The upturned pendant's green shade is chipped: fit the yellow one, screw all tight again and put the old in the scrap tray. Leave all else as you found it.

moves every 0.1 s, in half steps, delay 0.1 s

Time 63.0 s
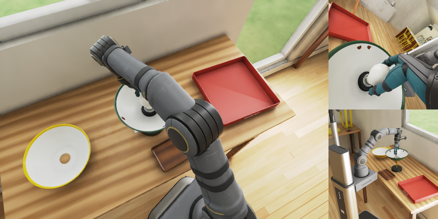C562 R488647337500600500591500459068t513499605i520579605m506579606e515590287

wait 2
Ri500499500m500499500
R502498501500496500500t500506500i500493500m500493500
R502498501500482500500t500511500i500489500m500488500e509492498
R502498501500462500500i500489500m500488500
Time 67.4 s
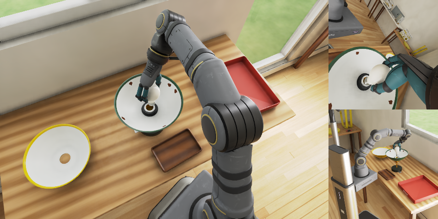C562 R494634339500600500431500428052t512506604i520570606m506570605e533582284

R639424537500570500500
R655456541498572499500
R655498541498574499500
R644536541500576500500
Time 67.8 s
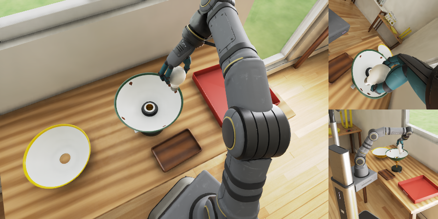C562 R517623345500600500408500461052t513506604i520570606m506570605e541579280

R610586531500578500500
R573626520500578500500
R537654510500576500500
R515668504501572498500
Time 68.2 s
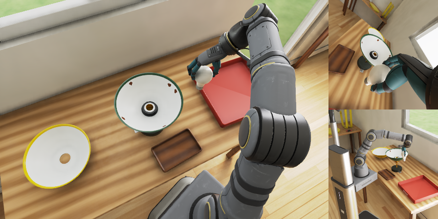C562 R535637350499600500400499505052t513506604i520570606m506570605e544577277

R502672501501570498500
R499670498501566498500
R499650498501554498500
R499622498501542498500
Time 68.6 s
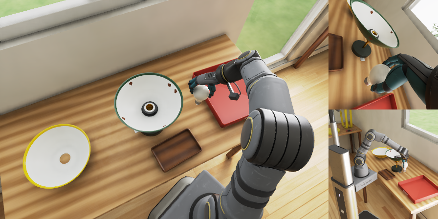C562 R536666350499600500410499544052t513506604i520570606m506570605e544578278

R499588498501524498500
R496558499501512498500
R496530499
hold
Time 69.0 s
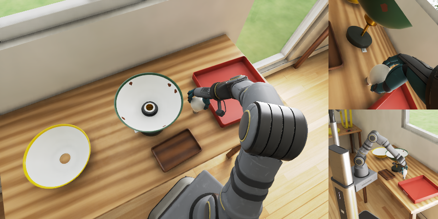C562 R536680350500600500418500557052t513506604i520570606m506570605e545581282

hold
hold
Rt502513499i499494499m500494499
Rt501504500i500498500m500498500
Rt500499500i500501500m500501500
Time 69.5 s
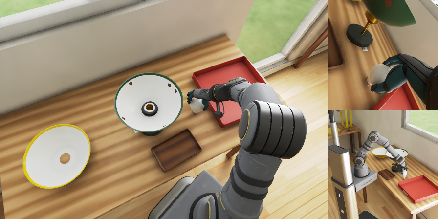C562 R536681350500600500418500557052t513506604i520570605m506570605e545581282

Rt500499500i500501500
Rt500498500i500502500m500502500
Rt500498500i500503500m500503500
Rt500495500i500506500m500507500
Ri500507500m500507500
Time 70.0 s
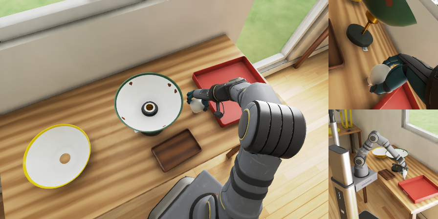C562 R536681350500600500418500557058t513503604i520573606m506573605e545581282

Rt500497500
hold
R499498502
R499484502
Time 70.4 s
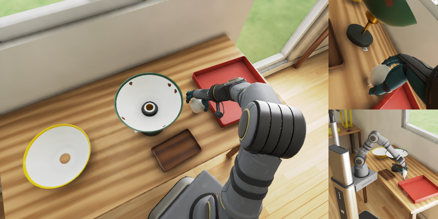C562 R536681350500600500417500557068t513499604i520579606m506579605e545581282

R499464502t500501500
R496436499500506500500
R490414497500516500500
R475394493500546500500
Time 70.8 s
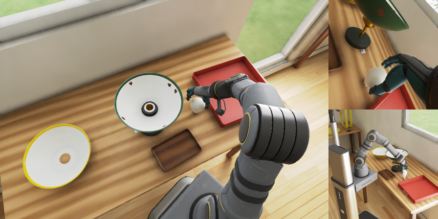C562 R535670350500600500421500561067t513500604i520579606m506579605e544577277

R459384489500574500500
R451390489500588500500
R450404493500584500500
R454416500499578502500
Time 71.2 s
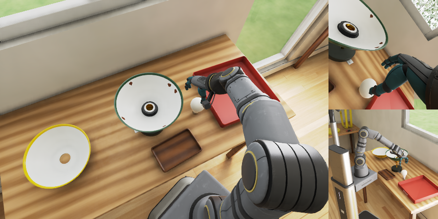C562 R529654348501600500452501588067t513500604i520579606m506579605e540571258

R457424507499576502500
R455436521500576500500
R453450535500578500500
R452458547502580501500
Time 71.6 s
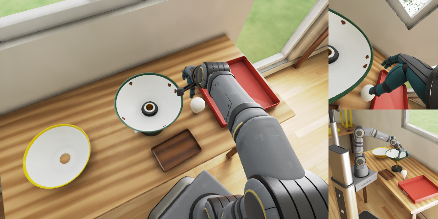C562 R521643350500600498493502600067t513500604i520579606m506579605e538570252

R450468557502588499500
R441480567502604499500
R438490547502618499500
R439498502504628499500
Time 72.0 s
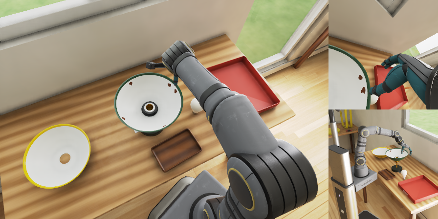C562 R511639360499600498547502588067t513500604i520579606m506579605e533573266

R447506444502632499500
R449516397502634499500
R444538386501636498500
R431568401499636498500
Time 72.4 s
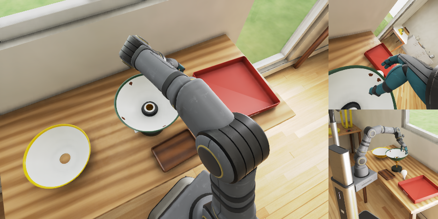C562 R502641347499600501595501531067t513500604i520579606m506579605e524578274

R426592428497626497500
R427602456496608499500
R445592475496580499500e456570563
R466574487498546501500
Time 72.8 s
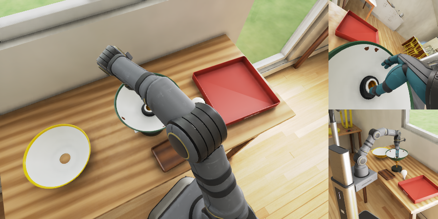C562 R490656338501600501594500467067t513500604i520579606m506579605e513590286

R487550494
R497526497499506502500
hold
R502502501
